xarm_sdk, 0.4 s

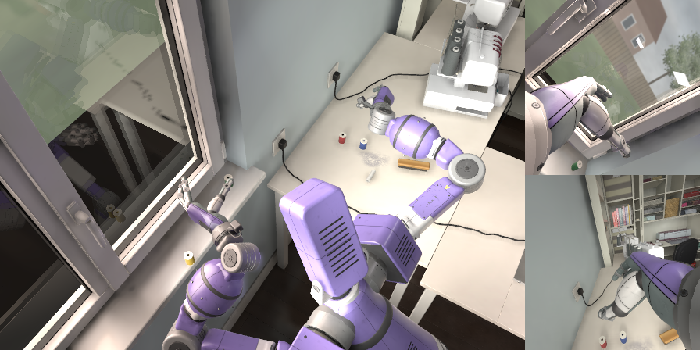R 354 -683 358, 65 -34 -68, -26 -94 22, 43, tips 15 6 125, 15 85 126, 6 43 74, -10 40 66. L 498 1 576, 48 -88 3, -88 -47 4, 96, tips 15 12 123, 21 -106 124, 4 -106 125, -13 -107 122. Camera -36 487 1557, 35 -47 -81, -84 -54 -4
right.set_servo_cartesian([353.9, -682.7, 358.1, 162.0, -44.6, -2.9])
right.set_gripper_position(380)
right.move_thumb(15.3, 6.2, 124.7)
right.move_index(15.4, 84.9, 125.5)
right.move_middle(6.0, 43.4, 74.1)
right.move_ring(-10.1, 40.2, 66.3)
left.set_servo_cartesian([497.5, 0.7, 575.7, 59.7, -87.1, 58.6])
left.set_gripper_position(850)
left.move_thumb(15.0, 12.0, 123.1)
left.move_index(21.1, -105.6, 124.2)
left.move_middle(4.0, -106.2, 125.3)
left.move_ring(-12.6, -106.9, 121.5)

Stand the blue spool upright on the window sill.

right.set_servo_cartesian([341.0, -703.6, 261.2, 169.3, -41.7, -14.3])
right.set_gripper_position(291)
right.move_thumb(15.2, 14.8, 124.8)
right.move_index(14.4, 78.6, 125.5)
right.move_middle(6.0, 43.4, 75.1)
right.move_ring(-9.1, 40.2, 66.0)
left.set_servo_cartesian([483.6, 92.4, 600.0, 60.0, -87.1, 58.3])
